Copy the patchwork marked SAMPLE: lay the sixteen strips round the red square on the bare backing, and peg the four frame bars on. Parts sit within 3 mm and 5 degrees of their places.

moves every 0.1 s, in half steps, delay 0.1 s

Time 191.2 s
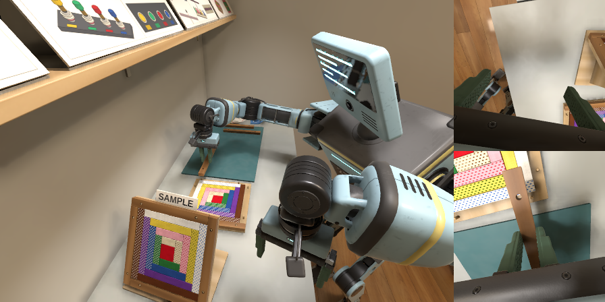C533 R476646448500600501402499521021e524609507 L527614315500600500415500552110e599574293

R561502393
R561500391
R561500391e477490433
R561500393498498500500
R559498399
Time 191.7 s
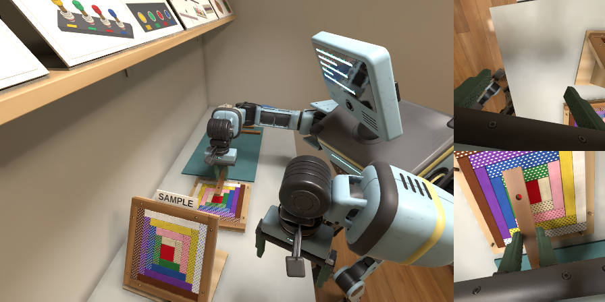C533 R493647419499600501402499520021e518609492 L527613315500600500415500552110e600574293

R553500406e487480429
R540500430e493474444
R524500457e498484468
R511500481
R502500496500498498500
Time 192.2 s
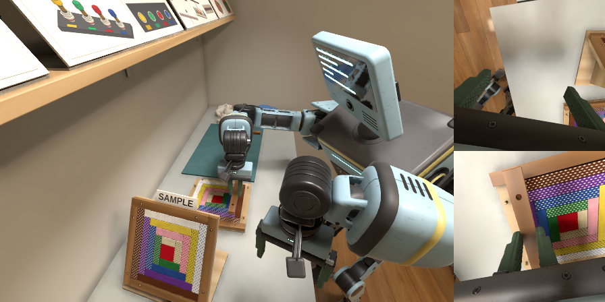C533 R504647400499600500402499519021e515605476 L527613315500600500415500552110e600574293

R500500500
R500498500500500500500
hold
hold
R514516505
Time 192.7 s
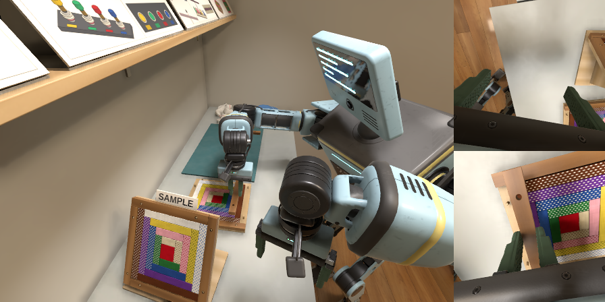C533 R504647400500600500402500519021e515605475 L527614315500600500415500552110e600573293

R528532507
R536540510
R534540510
R526534507
R516524503
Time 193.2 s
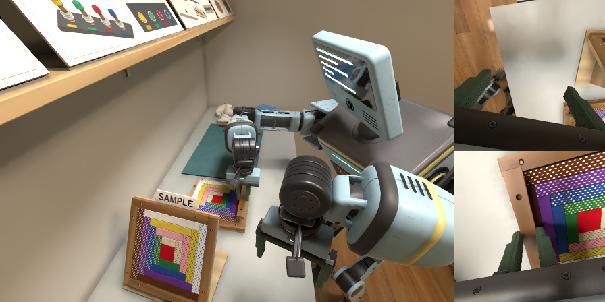C533 R511655402500600500402500519021e515609478 L527614315500600500415500552110e600573293

R508516502
R502510500
R500506500
hold
R500502500
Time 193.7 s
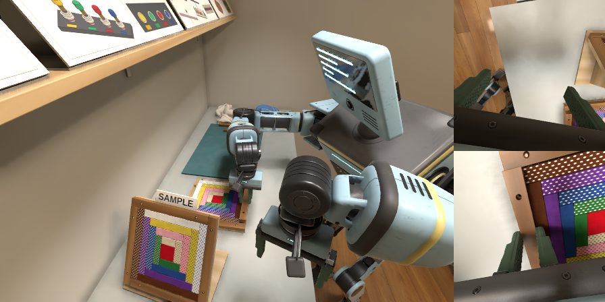C533 R513659402500600500402500519021e515611479 L527614315500600500415500552110e600573293

hold
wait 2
R500502500
R500506500
R500508500
R502506500
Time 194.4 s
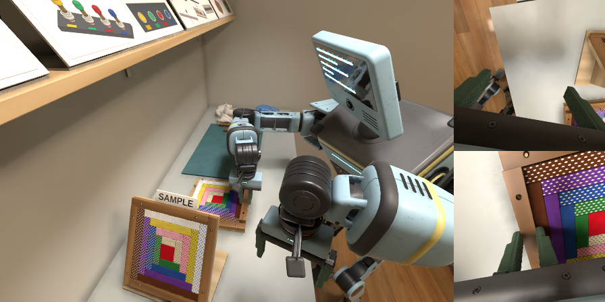C533 R513660402500600500402500519021e515612479 L527614315500600500415500552110e600573293

R502506500
hold
R500502500
hold
hold
R500504500
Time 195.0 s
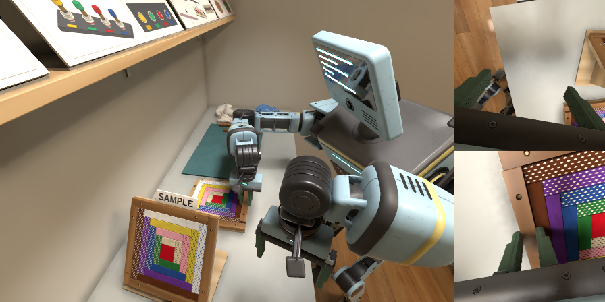C533 R513661402500600500402500519021e515612479 L527614315500600500415500552110e600573293

R500508500498500500500
hold
R500504502498500502500
R500502500498500502500
R500502500
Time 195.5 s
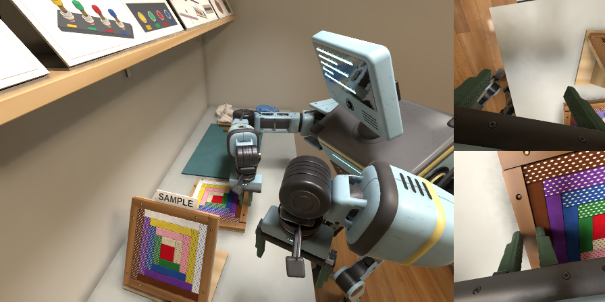C533 R513662402500600499402500519021e515613480 L527614315500600500415500552110e600573293

hold
hold
R500500500500500500510
R500500500500500500506
hold
hold
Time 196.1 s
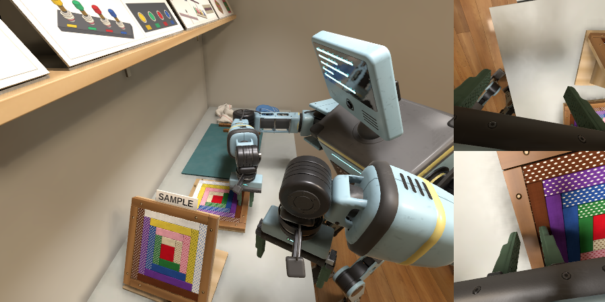C533 R513662402499600498402500519027e515613481 L527614315500600500415500552110e600573293

hold
hold
R500484500
R500464502
R501448516500506500500
R500442536500514500506
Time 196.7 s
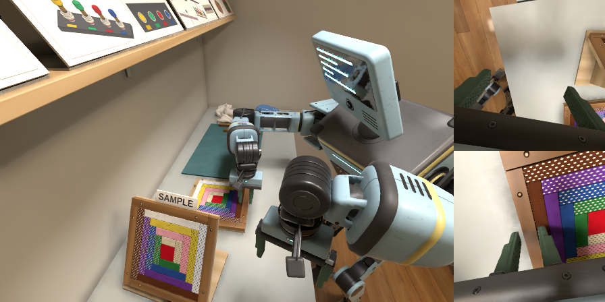C533 R513657403499600498402500519027e515612480 L527614315500600500415500552110e600573293

R499456568500522500500
R499476596500530498500e525488593
R498492614500534498500e537494606
R498498620502536498500
R498500620502536498500
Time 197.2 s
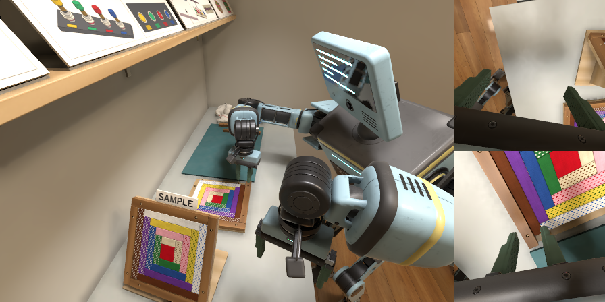C533 R512649426499600498410500543033e521607500 L527614315500600500415500552110e599574293

R498500622500536500500
R498500622500536500500
R500502620502536498500
R500500620502536498500
R498500620502536498500
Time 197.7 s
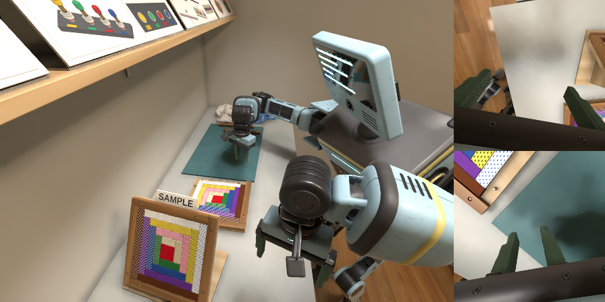C533 R512649459500600498430501571033e539610527 L527614315500600500415500552110e600574293

R498500620502536500500
R498500620500536500500
R498500622500536500500
R498500622502536498500e580506538
R498500620502536498500e571510530
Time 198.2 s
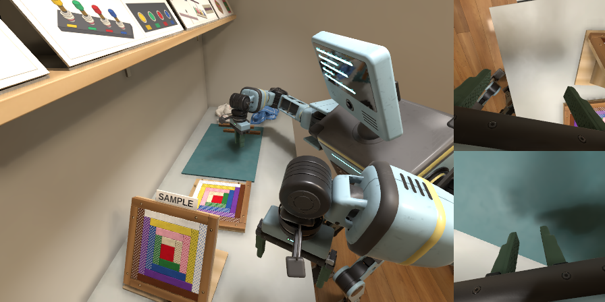C533 R511649495500600499461501592033e568611545 L527614315500600500415500552110e600574293

R498500620502536500500e565508521
R498500620502536500500e557506517
R500502620502536500500e551506513
R498504618500536500500e540502508
R498506620500536500500e530500505
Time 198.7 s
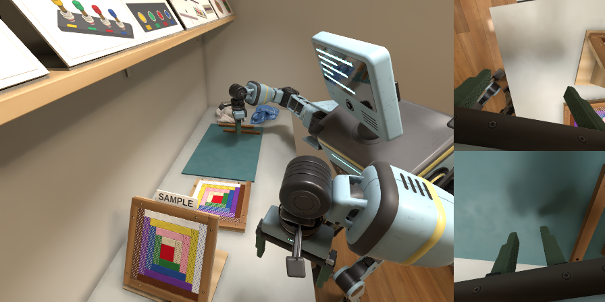C533 R511649525500600500491500600033e581613549 L527614315500600500415500552110e600574293

R498510616502536500500e520500503
R499510604502534500500e512502503
R498508576502526500500
R498504548502516500500
R499504522502508500500
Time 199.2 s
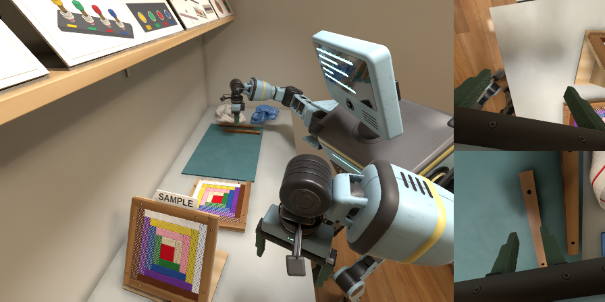C533 R511652551500600500520500598033e586613550 L527613315500600500415500552110e600573293

hold
R498500500
hold
R500502500
R502514498
R504528498
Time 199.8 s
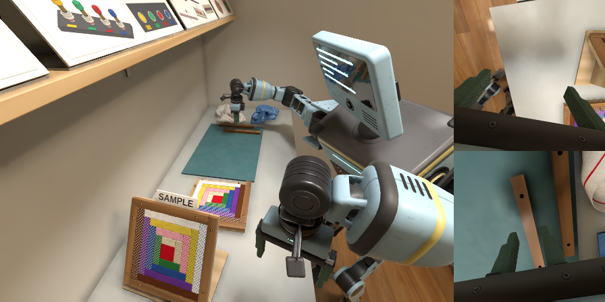C533 R510652553500600501522499598033e586613550 L527614315500600500415500552110e600573293

R504536498
R504536498
R502532498
R502526498
R500520498
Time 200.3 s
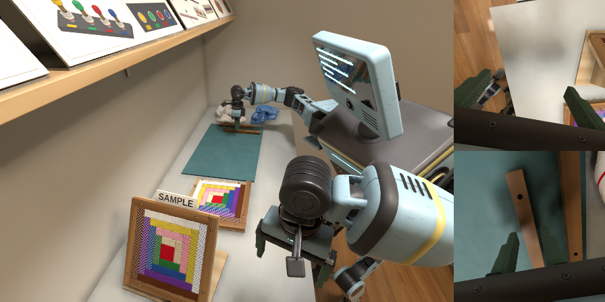C533 R511662552500600501522499598033e589613551 L527614315500600500415500552110e600573293

R500514500
R500508500
hold
hold
R500500500
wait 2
R500500500500500500484
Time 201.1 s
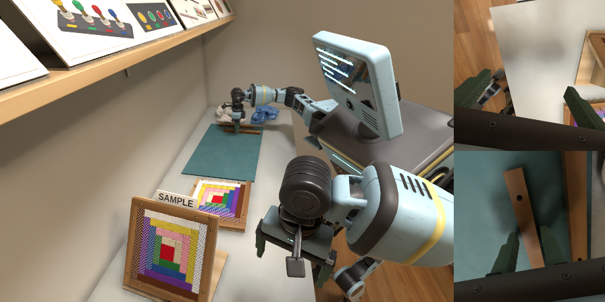C533 R511664552500600501522499598033e589613551 L527614315500600500415500552110e600573293

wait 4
R500500500500500500494
hold
hold
R500478500e498506500
R500454498e494504500
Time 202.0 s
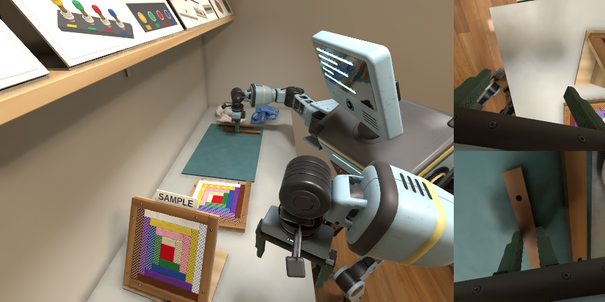C533 R511664552500600501522499598021e589613551 L527614315500600500415500552110e600573293

R496432490500504500500e490498498
R493424478500510500500e480488497
R483442447500522498500e470484495
R472466417500532500500e462490494
R467490396500538498500
